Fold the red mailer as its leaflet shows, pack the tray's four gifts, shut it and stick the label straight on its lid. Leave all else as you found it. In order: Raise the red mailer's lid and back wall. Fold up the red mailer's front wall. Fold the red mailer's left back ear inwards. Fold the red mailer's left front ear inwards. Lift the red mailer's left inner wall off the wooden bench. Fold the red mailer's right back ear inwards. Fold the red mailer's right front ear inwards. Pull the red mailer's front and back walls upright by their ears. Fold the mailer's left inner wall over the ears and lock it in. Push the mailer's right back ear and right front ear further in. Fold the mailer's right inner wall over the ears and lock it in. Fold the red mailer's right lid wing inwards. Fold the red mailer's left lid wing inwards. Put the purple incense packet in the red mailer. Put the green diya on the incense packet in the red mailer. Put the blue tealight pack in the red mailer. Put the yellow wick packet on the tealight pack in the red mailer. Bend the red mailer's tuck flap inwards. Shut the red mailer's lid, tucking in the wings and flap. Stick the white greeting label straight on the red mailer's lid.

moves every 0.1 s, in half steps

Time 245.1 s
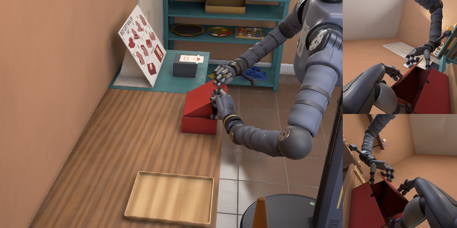C531 R547712662433543440502420440068t513505625i524588625m506588625r490541564l479540558e636679748 L543712624449543575484581443069t515495625i524411626m506410626r490460566l479461559e587675508

R468502502 L469500503t500503500i500501500m500501500
R453502504l500499501 L454500506t500498500i499503500m500503499r500500499l500500499
R447504506 L448502507t500495500i499504500m500504499r500500498l500499498
R445502507 L447502506i500503500r500500497
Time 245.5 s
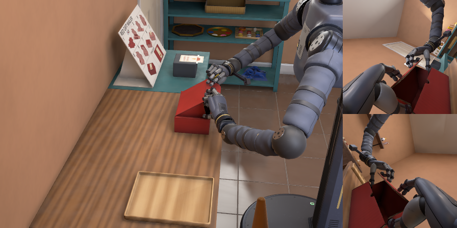C531 R539712663433543440502420440068t514505625i524589625m506588625r490540565l478539558e630681747 L534712625449543575484581443068t515495625i523411625m506413625r490460565l478461559e583676510

R447502506 L448500507t501495500i500504500r500500497l501500498
R452502505 L454500506m500503500l500500498
R462502505 L463502504i500504500m500503500r500499498l500500498
R478502502 L479502501i500504500m500503500r500499498l500500498
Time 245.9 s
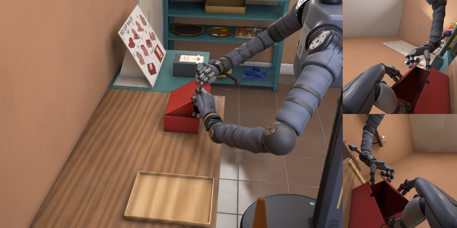C531 R529712664433543440502420440068t514505625i524589625m506588625r490540565l478539559e623683745 L524712626449543575484581443065t515492625i524412625m506414625r490459562l478460556e577676514

Lt500499499m500502500r500499498l501499498
L499502502t500500499i500503500m500501500
Lt500501500i500502500r499500500l500499500
R500502503t501502500i499497500m500498500 L500500497t500501500r499501502l500500501
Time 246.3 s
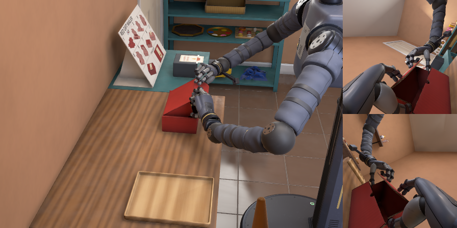C531 R528712664433543440502420440068t514505625i524589625m506588625r490540565l478539559e622683745 L524712626449543575484581443065t515493624i524413625m506414625r490458560l479459554e577676514

R500494516t501505500i499495500m500497500l501500499 L497492485l500501502
R502480532t501506500i499494500m500496500r500501499 L494480469m500500501r500500502
R504458547i500494500m500496499 L490460456i500501500r500500502l500501502
R503446551500502497500t500505500i500494500m500495500l500501499 L483446451497502497500t500501500i500497500m500496500
